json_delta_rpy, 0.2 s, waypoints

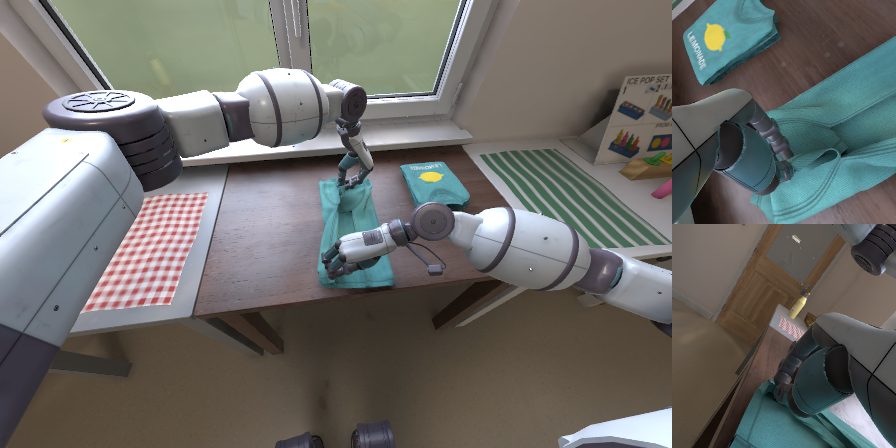R 480 -51 41, 2 44 -90, 0 90 44, 0, tips 22 53 151, 30 70 154, 6 66 152. L 782 -117 62, 1 45 -89, 1 89 45, 0, tips 21 -51 151, 29 -69 154, 6 -67 152. Base. Head -8 52. Camera 228 -11 561, 61 -9 -79, -14 -99 0

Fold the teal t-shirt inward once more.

{"right": {"position": {"x": -0.2, "y": -0.5, "z": -4.8}, "rotation": {"roll": 1.6, "pitch": 0.3, "yaw": 0.0}, "thumb": {"thumb_x": 3.0, "thumb_y": 21.3, "thumb_z": -9.2}, "index": {"index_x": -1.5, "index_y": -16.6, "index_z": -6.4}, "middle": {"middle_x": 0.3, "middle_y": -4.0, "middle_z": -2.0}}, "left": {"position": {"x": -0.1, "y": -7.6, "z": -10.8}, "rotation": {"roll": 1.5, "pitch": -0.2, "yaw": 0.0}, "thumb": {"thumb_x": 3.4, "thumb_y": -22.9, "thumb_z": -9.8}, "index": {"index_x": -0.3, "index_y": 17.0, "index_z": -6.9}, "middle": {"middle_x": 0.6, "middle_y": 3.5, "middle_z": -1.7}}, "head": {"pan": -0.1, "tilt": 0.0}}
